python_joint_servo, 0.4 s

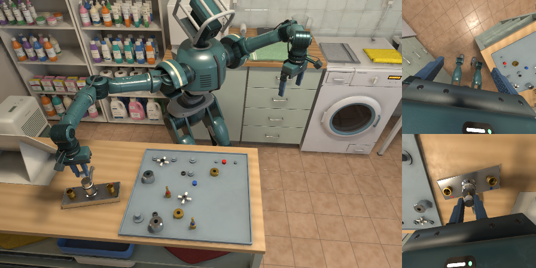R joints 61 112 -65 67 101 -92 -10, 170 -741 1019, 0 0 -100, -55 -84 0, 23. L joints 122 18 -96 69 -63 105 -127, 494 86 1191, 0 0 -100, 0 -100 0, 110. Torso joints 382. Base. Camera 995 -834 1837, -56 48 -68, 66 75 -2
right.servo_j([1.061, 1.960, -1.140, 1.161, 1.761, -1.608, -0.173])
right.gripper.move(0.023)
left.servo_j([2.128, 0.313, -1.670, 1.202, -1.098, 1.828, -2.217])
left.gripper.move(0.110)
torso.move(0.382)
base.move(0.000, 0.000, 0.000)

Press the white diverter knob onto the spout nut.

right.servo_j([1.074, 1.959, -1.204, 1.173, 1.778, -1.556, -0.172])
right.gripper.move(0.009)
